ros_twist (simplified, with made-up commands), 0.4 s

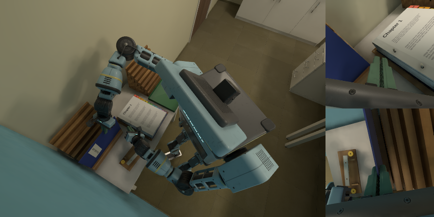R 507 -251 234, 28 19 -94, 57 -82 0, 3. L 371 -259 119, 10 -89 -44, -80 19 -57, 4. Base. Camera 400 170 1126, -26 -41 -87, -90 44 6

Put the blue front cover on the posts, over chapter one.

right_twist: {linear: {x: -0.002, y: 0.001, z: 0.131}, angular: {x: 0.00, y: 0.00, z: 0.00}}
right_gripper: {position: 0.000}
left_twist: {linear: {x: 0.000, y: 0.000, z: 0.000}, angular: {x: 0.00, y: 0.00, z: 0.00}}
left_gripper: {position: 0.007}
cmd_vel: {linear: {x: 0.000, y: 0.000}, angular: {z: 0.000}}
